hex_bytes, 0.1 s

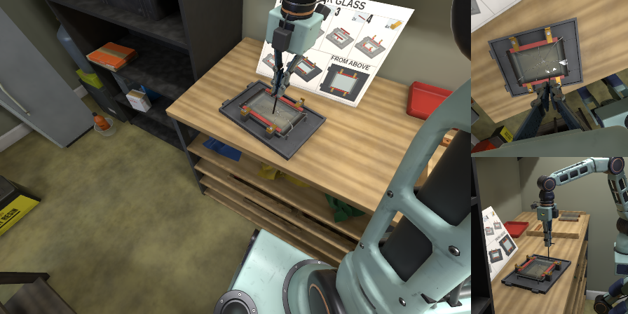R 121 352 443, 0 100 0, 75 0 -66, 4. Base. Head 30 58. Camera 1393, 0 85 53, 100 0 0

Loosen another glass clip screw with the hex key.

7B084D8037FC7EDA80FFF800800800800800
